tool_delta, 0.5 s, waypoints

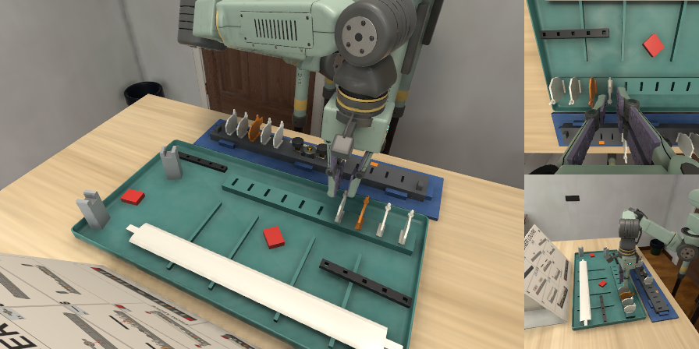R 126 372 387, 1 100 1, -89 0 45, 16. Base. Camera 468, -2 67 74, 100 2 0

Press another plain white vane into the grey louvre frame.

R514497516499501499500 B500500500
